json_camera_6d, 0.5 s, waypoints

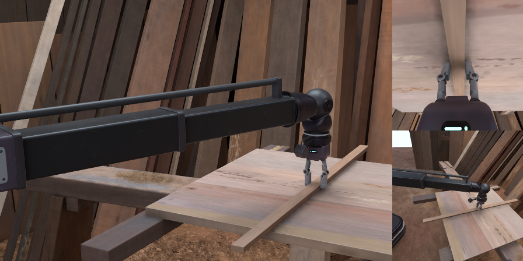R 292 127 1501, 2 98 22, -86 -9 50, 26. Camera 541, -2 -97 -22
{"arm": {"position": [0.292, 0.127, 1.501], "rotation": [-0.508, 0.199, -0.838, -0.861, -0.090, 0.500], "gripper": 0.026}}

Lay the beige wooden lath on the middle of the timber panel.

{"arm": {"position": [0.293, 0.129, 1.501], "rotation": [-0.508, 0.199, -0.838, -0.861, -0.090, 0.500], "gripper": 0.015}}
